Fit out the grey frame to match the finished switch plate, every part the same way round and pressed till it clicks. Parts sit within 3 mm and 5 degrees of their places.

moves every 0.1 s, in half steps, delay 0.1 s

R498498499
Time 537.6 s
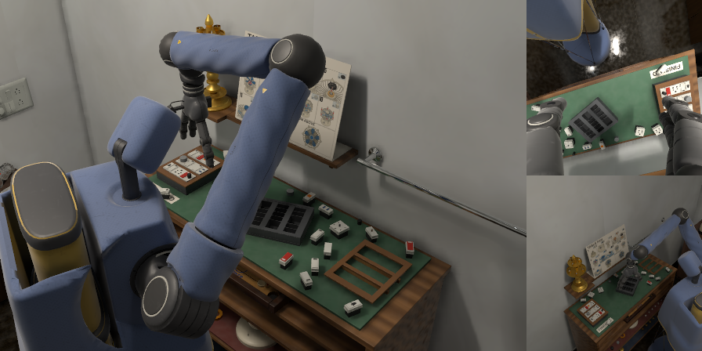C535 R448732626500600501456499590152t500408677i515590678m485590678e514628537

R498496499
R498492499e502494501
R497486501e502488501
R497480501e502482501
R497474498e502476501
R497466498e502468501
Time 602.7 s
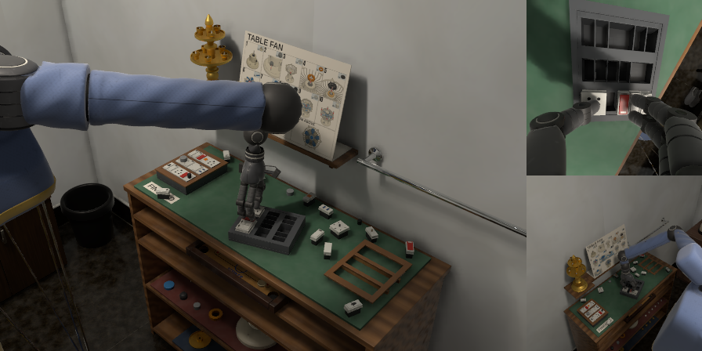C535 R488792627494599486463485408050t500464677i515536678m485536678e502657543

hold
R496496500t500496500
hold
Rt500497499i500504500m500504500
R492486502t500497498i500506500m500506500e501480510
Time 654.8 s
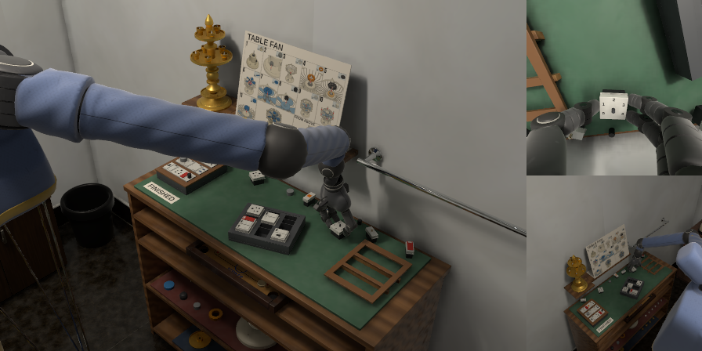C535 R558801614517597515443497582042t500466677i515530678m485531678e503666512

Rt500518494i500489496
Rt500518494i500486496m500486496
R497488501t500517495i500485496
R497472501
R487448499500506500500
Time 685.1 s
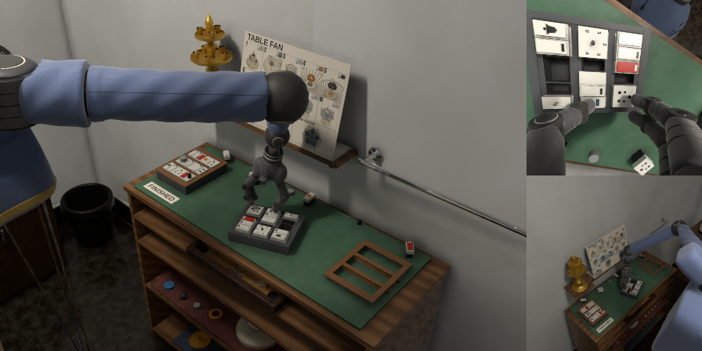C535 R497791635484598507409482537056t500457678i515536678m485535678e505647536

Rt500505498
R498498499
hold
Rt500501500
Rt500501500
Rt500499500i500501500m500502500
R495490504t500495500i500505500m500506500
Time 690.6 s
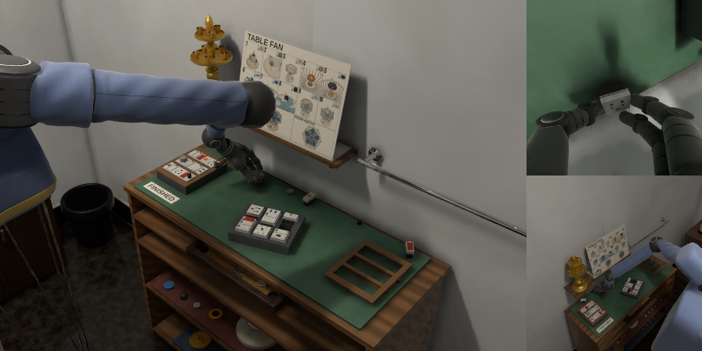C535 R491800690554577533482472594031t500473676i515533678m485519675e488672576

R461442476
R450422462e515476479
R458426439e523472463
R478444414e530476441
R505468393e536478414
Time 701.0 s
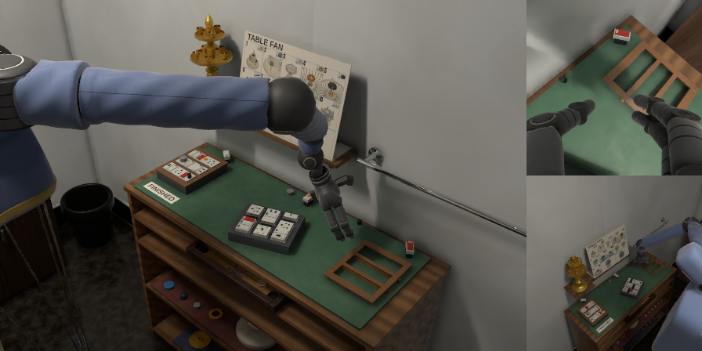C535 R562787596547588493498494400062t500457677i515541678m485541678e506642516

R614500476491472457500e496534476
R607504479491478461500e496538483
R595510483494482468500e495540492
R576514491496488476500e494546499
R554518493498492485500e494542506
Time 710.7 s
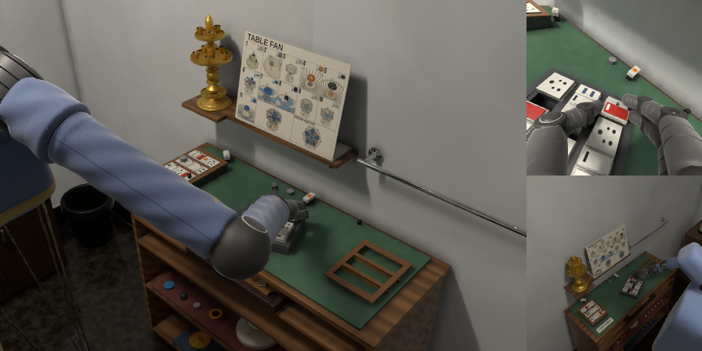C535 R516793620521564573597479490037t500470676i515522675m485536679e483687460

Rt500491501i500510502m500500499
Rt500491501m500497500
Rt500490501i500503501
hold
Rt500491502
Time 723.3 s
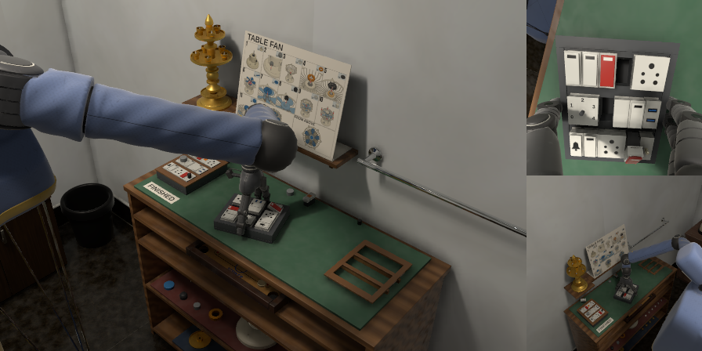C535 R487802633500600500539500592152t500406675i515591677m485591677e499676534

R474498524
R481498516t500515505i500489504m500489504
R486498510e498498511
hold
R494498501i500490504
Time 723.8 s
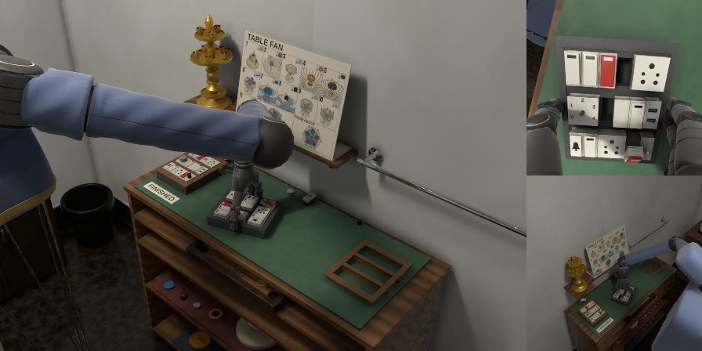C535 R482802638500600500539500592152t500406675i515591677m485591677e498677539

Rt500514505
Rm500490504
Rt500507503i500495502m500495502
Rt500499500i500499500m500499500
Rt500498500i500501500m500501500
Rt500498499i500503499m500502499
Rt500498499i500504499m500504499
Rt500494496i500507496m500507496
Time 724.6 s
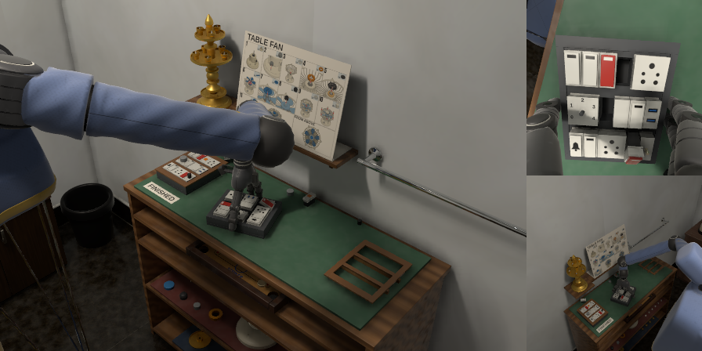C535 R481802639500600500539500592152t500403674i515595676m485594676e498677539

Rt500490493i500510493m500510493
Rt500493495i500508495m500508495
Ri500504497m500505497
hold
R498490499
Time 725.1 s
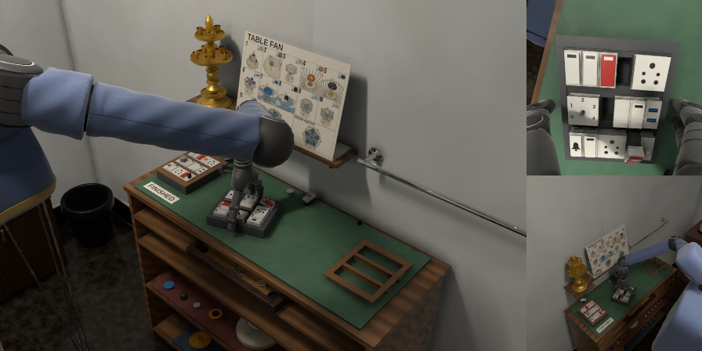C535 R481802639500600500539500592152t500394668i515603670m485604670e498677539

R498478499
R497464501
R497454501e509472501
R497454501e511460505
R496466500e509466505
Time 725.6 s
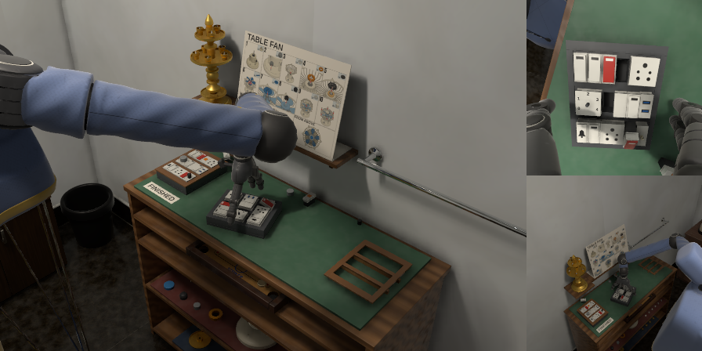C535 R481793639501600501539499592152t500394668i515603670m485604670e500671539

R497480501e504480509
R497490501
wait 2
Rm500499500
Rt500502502i500498501m500498501
Rt500507505i500494504m500494504
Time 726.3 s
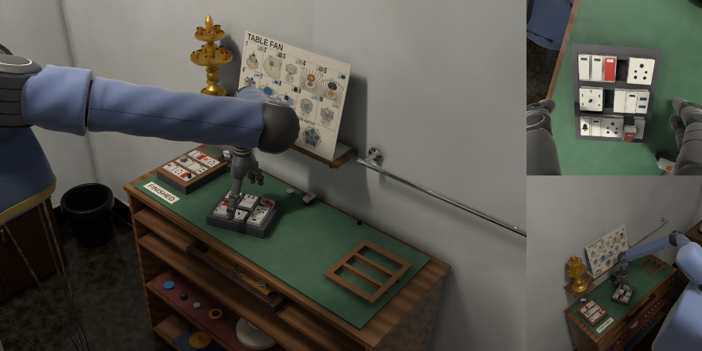C535 R481791639500600500539500592152t500394668i515603670m485604670e501667539

Rt500511507i500490507m500490507
Rt500511507i500489507m500489507
hold
Rt500504502
hold
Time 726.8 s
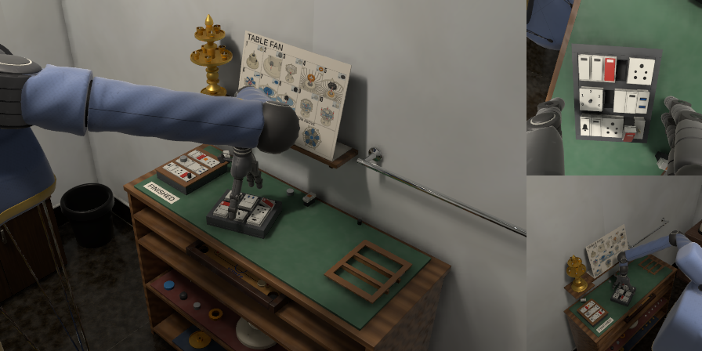C535 R481791639500600500539500592152t500407676i515592678m485592678e501668539

hold
R499482497501494503500t500504500i500495500m500495500
R508468495501484506500t500512500i500488500m500488500
R531458484505464510500i500488500m500488500
R555456473511446516500t500510499i500489499m500489499e516460440
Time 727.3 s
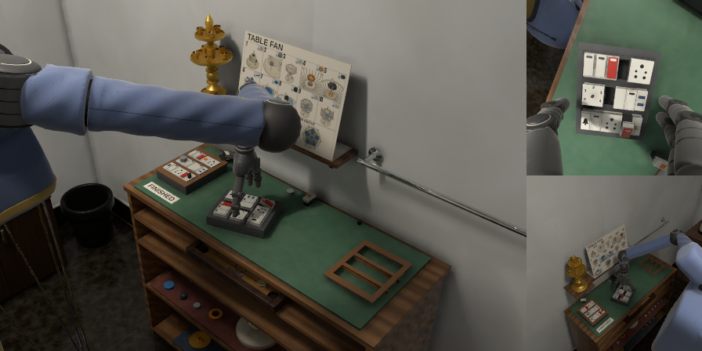C535 R484785637496600502525499597139t500418677i515580678m485580678e502664535

R565470467515438518500t500507500i500489500m500489500e515456438
R568484467517434518500t500506500i500488500m500489500e509468447
R565494467520434517500t500506500i500488500m500488500e505480454
R564496469526434516500t500507500i500488500m500488500
R564498469528434515500t500507500i500488500m500488500
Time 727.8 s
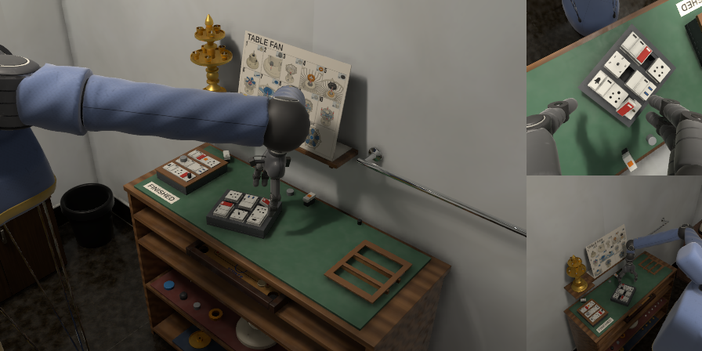C535 R503782629476596511465481592111t500429677i515563678m485563678e505656521

R565498467529434513500t500508500i500488500m500488500
R565498467531436510500t500509500i500488500m500488500
R568498467532442508500t500509500i500488500m500488500e503492514
R568498467531446507500t500509500i500495500m500490500
R559498473526458504500t500510500i500495500m500495500
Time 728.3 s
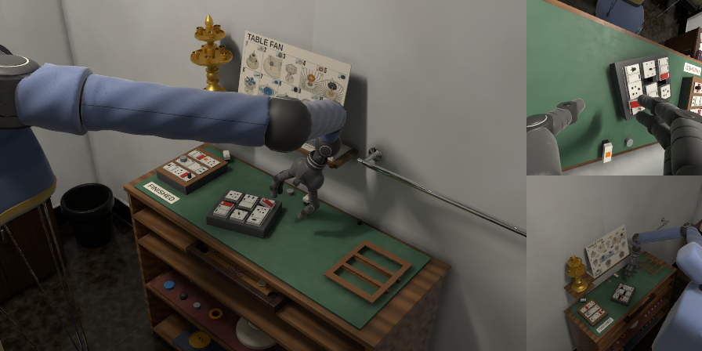C535 R520782621459589518428456553084t500440677i515547678m485547678e505654519

R545504476518472504500t500510500i500496500m500497500
R526508485509486501500t500511500m500498500
R509510494503496499500t500501500m500497500
R497508498501498498500t500507499i500492499m500492499
Rt500502500i500499500m500499500
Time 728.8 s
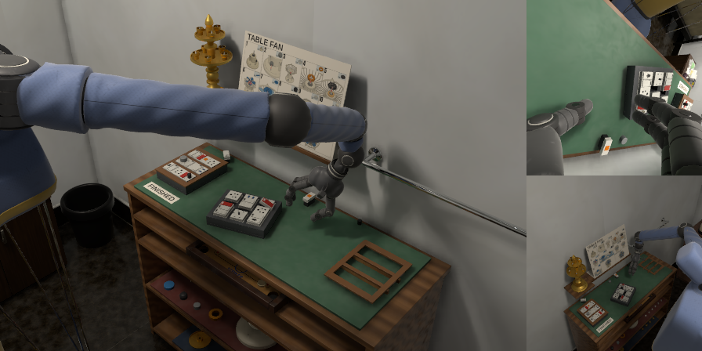C535 R529784616452586520421448533068t500452677i515542678m485542678e505654524

Rt500511498i500494499m500495499
Rt500502500i500503500m500504500
hold
hold
R496488500495500490500t500492500i500508500m500508500
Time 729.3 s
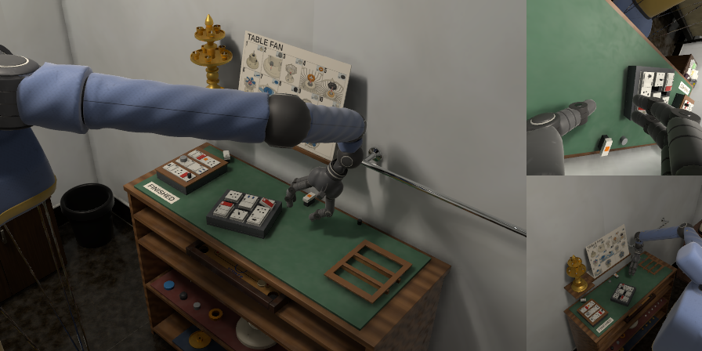C535 R528785616453586520421449533061t500457677i515541678m485541678e505654523

R490478501489500477500t500486500i500515500m500514500
R473476509484500462500t500487500
R458484514479500450500
R453492518479500450500i500503500m500503500e503470525
R458500519480500457500e499480547
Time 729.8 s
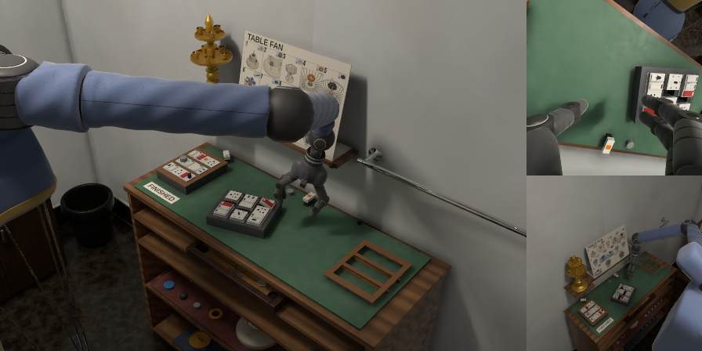C535 R523781618483598508410481538089t500444677i515555678m485555678e506648519

R472508515486500473500
R482514506494498487500
R491508499
hold
R496498500
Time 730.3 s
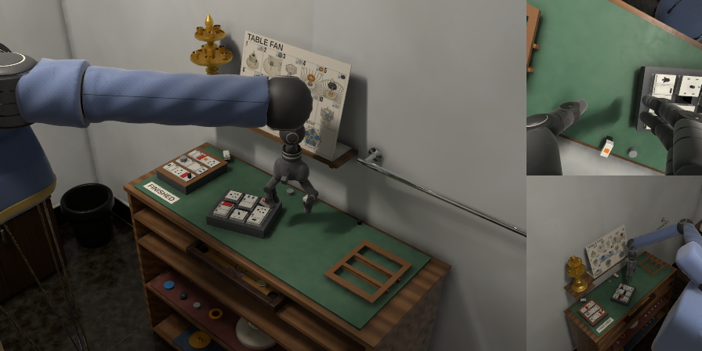C535 R519784620500600500408500538089t500443677i515555678m485555678e506645526

hold
hold
hold
R498496499
hold
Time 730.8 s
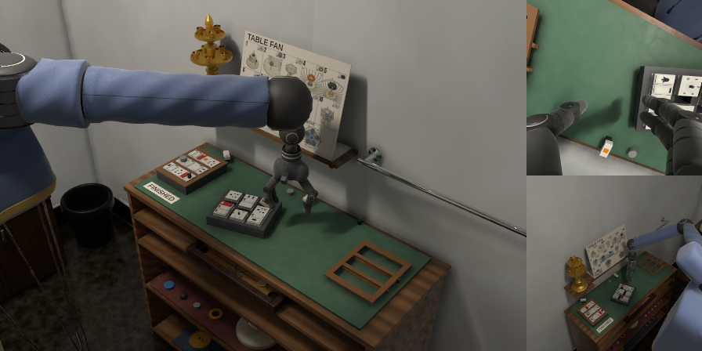C535 R519784621500600500408500538089t500443677i515555678m485555678e506645526

hold
hold
R492486505501512503500t500508500i500492500m500492500
R488476512503528507500t500512500i500487500m500488500
R477478521503550514500t500512500i500488500m500488500
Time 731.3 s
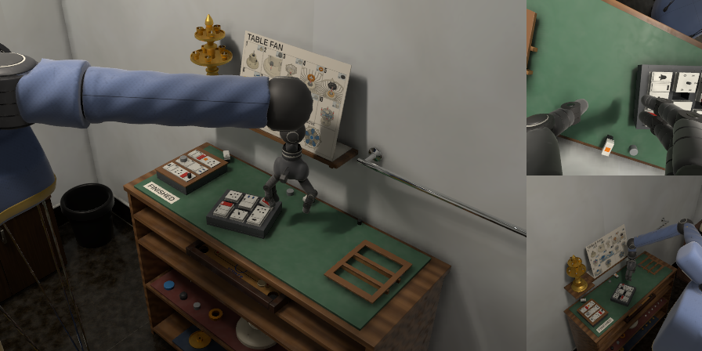C535 R518782622498600501412497547077t500449677i515549678m485549678e506646525

R468484532503568521500t500512500i500488500m500488500
R465492537501576524500t500512500i500488500m500488500e497532505
R466502533499572525500t500512500i500488500m500488500e496532507
R470510529497560524500t500502500i500499500m500499500
R476518523497548520500t500508498i500494499m500494499
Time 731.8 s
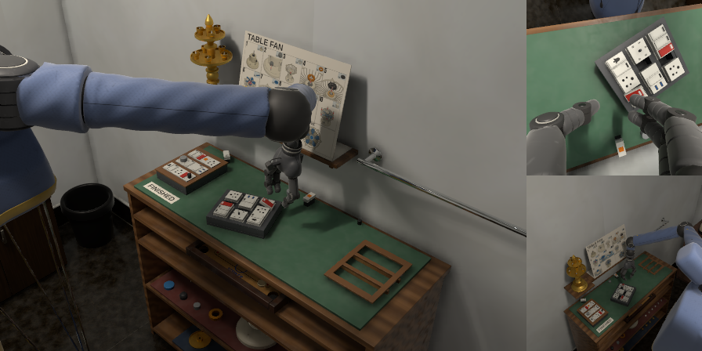C535 R510781630481598508456484588045t500465677i515533678m485534678e505652525

R484522514498530511500t500501500i500499500m500499500
R491518506500512504500t500509498i500493499m500493499
R496508502t500501501i500498501m500498501
R497502498t500504499i500497499m500496499
Rt500511497i500491498m500491498
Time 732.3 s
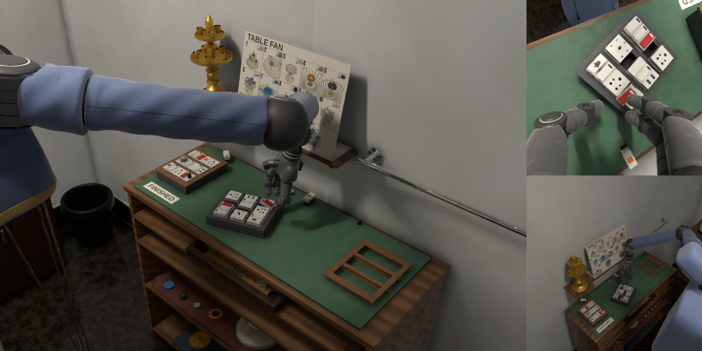C535 R507786633475596511474483595036t500471676i515529678m485529678e504658526

Rt500498500i500500501m500500501
R497498501i500502501m500502501
Rt500493502
hold
Rt500499501
R497494498499500497500t500495500i500505500m500505500
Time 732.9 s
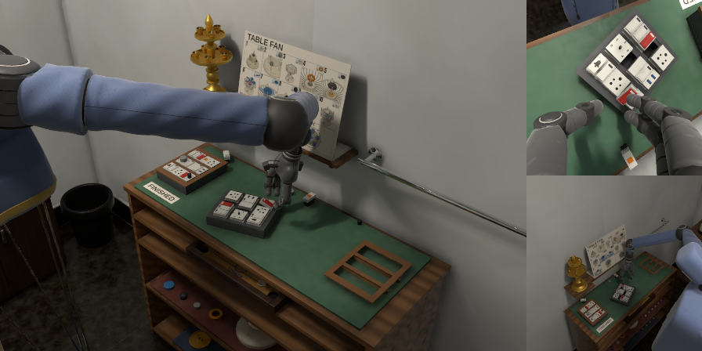C535 R507786633475596511474483595037t500470676i515529678m485529678e504658527

R492480497496500491500t500487500i500513500m500513500
R484468495493500481500t500479500i500521500m500521500
R467474484486500470500t500478500i500522500m500522500
R454488476484500464500t500485500
R464502482490500475500
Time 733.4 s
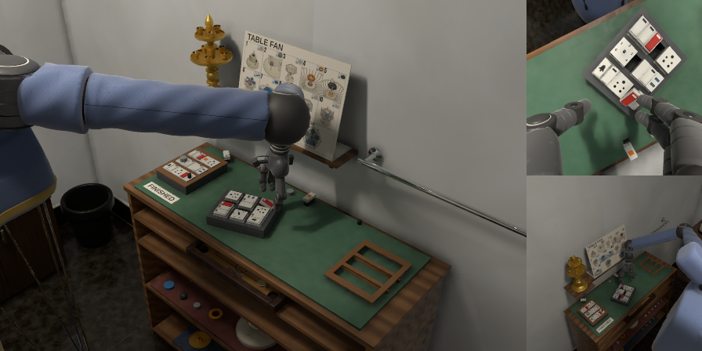C535 R503782630492600504472494596081t500447677i515551678m485550678e505654527

R480512490495500490500e498502518
R492510497
R497502501
hold
hold
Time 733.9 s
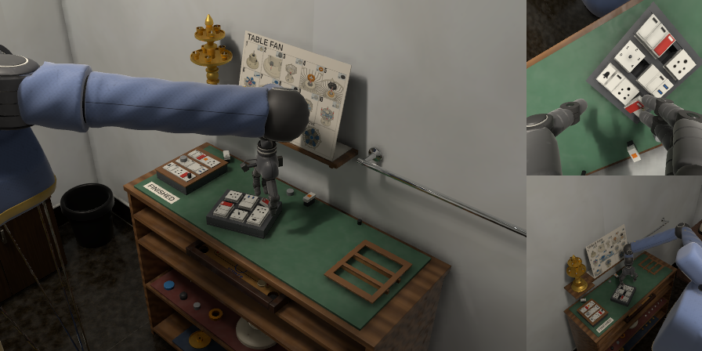C535 R500784628500600500472500596089t500443676i515555678m485555678e505654529

hold
R497494501498488499500t500509500i500491500m500492500
R497490501499472497500t500512500i500488500m500488500
R497486505499452494500t500512500i500488500m500488500
R496482507497432493500t500512500i500488500m500488500
R494484510496420495500t500512500i500488500m500488500e500474526
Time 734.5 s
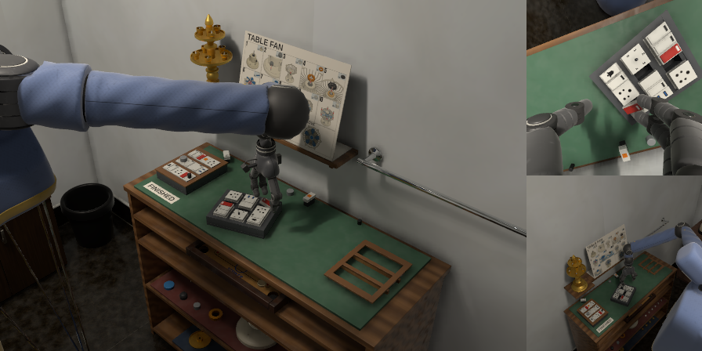C535 R500782629503600500447502584066t500455676i515544678m485544678e505651531

R494488510494414494500t500512500i500488500m500488500e500470531
R494488513494410494500t500502500i500498500m500498500
R494490513491410495500t500508498i500493499m500493499
R495494511489412495500t500502500i500499500m500499500
R494496513489410495500t500509498i500493498m500493498e496474537
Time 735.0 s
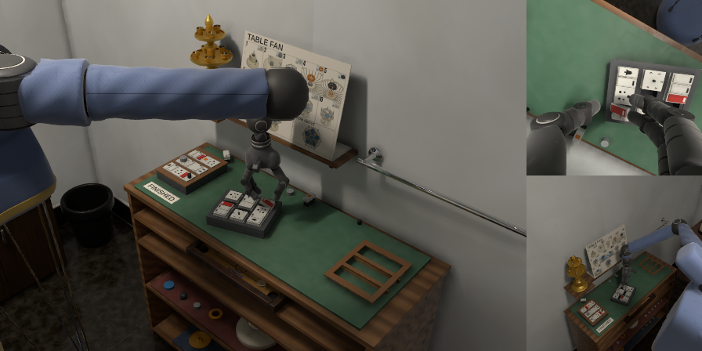C535 R499780632508600498404508525045t500466676i515533678m485533678e505645538

R494496513489410495500t500500501i500498500m500498500e495472539
R494494513489410495500t500505499i500496499m500495499e494478536
R493496512486410496500t500498501i500501501m500501501e493478538
R493496515484412495500t500498501i500501501m500501501
R493498515483412497500
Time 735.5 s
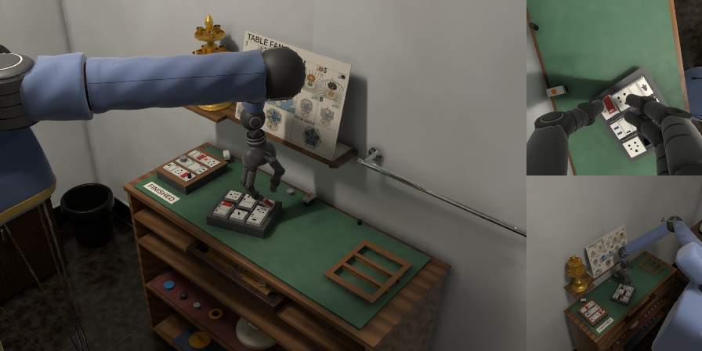C535 R499780635515599497419510442033t500472676i515528677m485528677e503637548

R495498516483414497500
R496500514483420497500e493504526
R494500513485430498500
R494502510487442499500
R495500511489456498500
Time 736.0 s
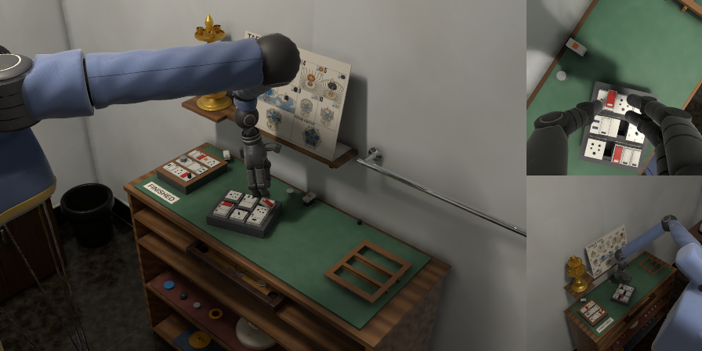C535 R498781639521598495483499401038t500469677i515530678m485529678e501634557

R496504510494474499500
R495508509498490499500
hold
R497500501500500500500
R498498499
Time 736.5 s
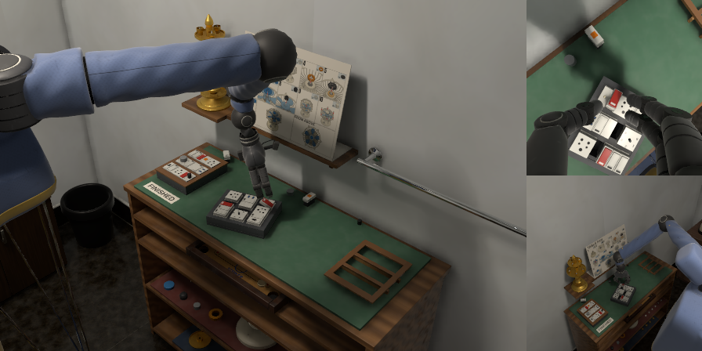C535 R498783641523597495506493400038t500469677i515530678m485529678e499634562

hold
R497498501
hold
hold
hold
R497508501501500498500t500505500i500495500m500495500
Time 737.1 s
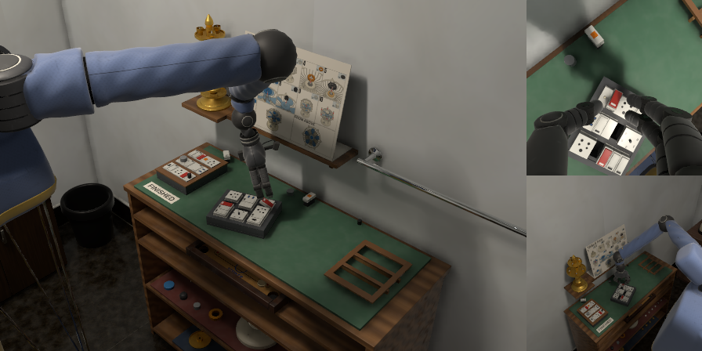C535 R498783642523597495506493400038t500469677i515530678m485529678e499634562

R496520502
R493530503t500501500i500499500m500499500
R494532501t500506498i500496499m500496499
R497526501501500498500t500501500i500498500m500499500
R497514501i500498500
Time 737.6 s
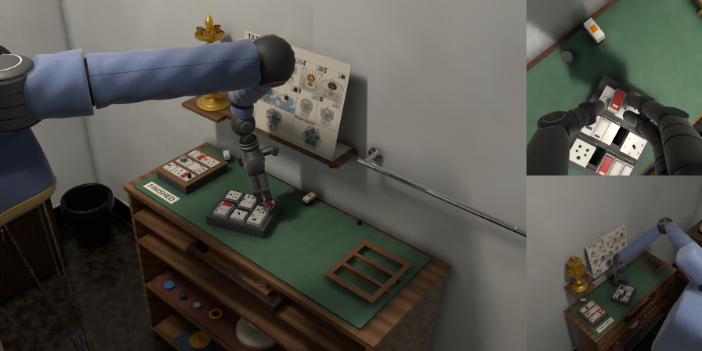C535 R498790642524597495506494400027t500475676i515525678m485525678e499639564

R496504500
hold
hold
hold
Rt500505500i500495500m500495500
hold
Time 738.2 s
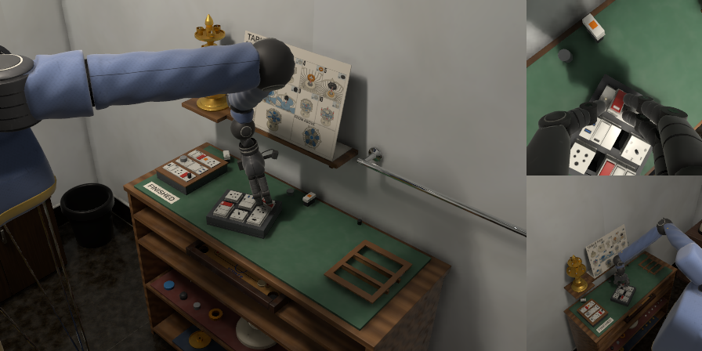C535 R497792642524597496506494400027t500474677i515524678m485525678e498640564

Rt500505500m500495500
Rt500505500i500495500m500495500
Rm500495500
Rt500504498i500498499m500496498
Rt500509496i500495498m500493497
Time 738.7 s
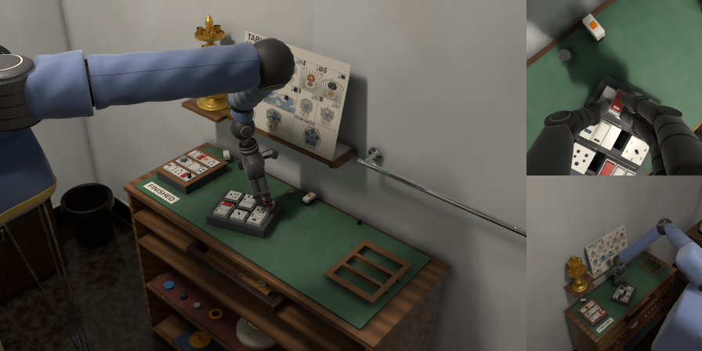C535 R497792642524597496506494400015t500481677i515517678m485519679e498640564

Rt500513494i500493496m500490495
Rt500511495i500494497m500489496
Rt500511496i500495499m500487496
Rt500510497
hold
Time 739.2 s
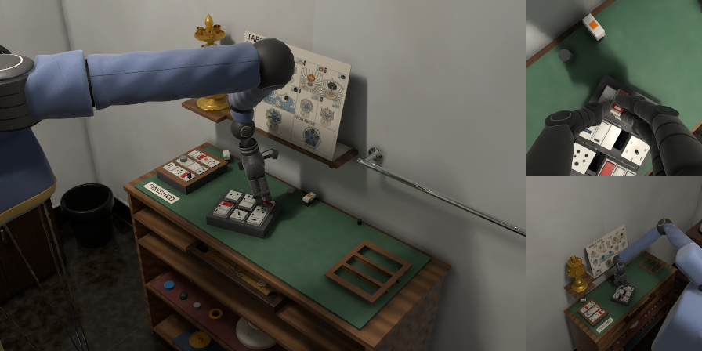C535 R497792642524597496506494400009t500484675i515510675m485520678e498640564

Rt500510496i500498499m500485495
hold
R498494499
R498486499
R497480501
R497478501
R497482501
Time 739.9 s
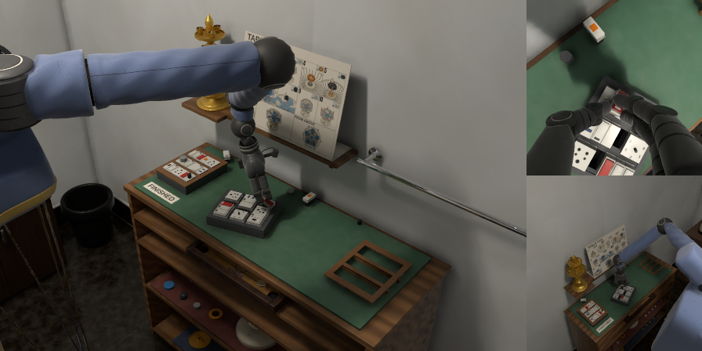C535 R497789642524597496506494400008t500484676i515508674m485520678e499638563

hold
hold
hold
hold
R494488501497500493500
R492482502492500483500
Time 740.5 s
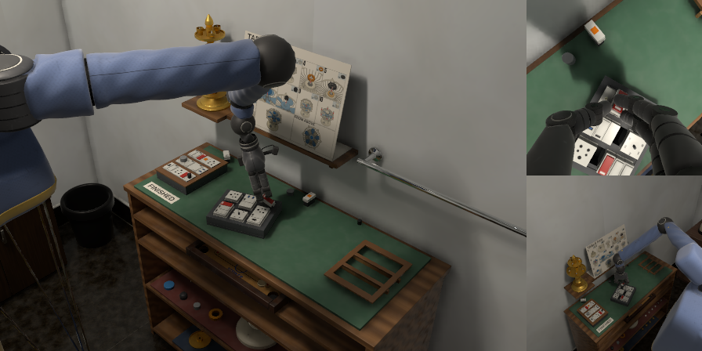C535 R498788642524597496506494400008t500484676i515508674m485520678e499638563

R487484506485500474500
R484490507482500465500
R483494508478502460500
R483498508478502460500e425526632
R483498508482502465500e420520622
